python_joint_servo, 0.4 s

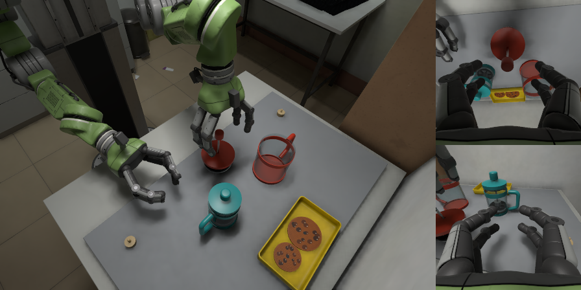R joints 0 -56 75 82 34 -32 72, 579 -150 87, 95 20 -24, 20 -98 0, 36, tips 18 -26 147, 18 26 147, -18 26 147, -18 -26 147. L joints -21 21 80 19 50 -139 -22, 600 11 149, 21 -2 -98, 9 100 0, 90, tips 19 53 147, 18 -53 147, -18 -53 147, -18 53 147. Torso joints 679. Base. Camera 825 -265 600, -39 44 -81, 71 70 4
right.servo_j([0.004, -0.971, 1.314, 1.423, 0.590, -0.558, 1.263])
right.gripper.move(0.036)
right.move_thumb(0.018, -0.026, 0.147)
right.move_index(0.018, 0.026, 0.147)
right.move_middle(-0.018, 0.026, 0.147)
right.move_ring(-0.018, -0.026, 0.147)
left.servo_j([-0.370, 0.362, 1.396, 0.339, 0.874, -2.428, -0.388])
left.gripper.move(0.090)
left.move_thumb(0.019, 0.053, 0.147)
left.move_index(0.018, -0.053, 0.147)
left.move_middle(-0.018, -0.053, 0.147)
left.move_ring(-0.018, 0.053, 0.147)
torso.move(0.679)
base.move(0.000, 0.000, 0.000)

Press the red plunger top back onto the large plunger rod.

right.servo_j([0.004, -0.971, 1.316, 1.423, 0.590, -0.560, 1.264])
right.move_ring(-0.018, -0.025, 0.147)
left.servo_j([-0.360, 0.456, 1.321, 0.206, 0.961, -2.490, -0.334])
left.gripper.move(0.091)
left.move_thumb(0.019, 0.054, 0.147)
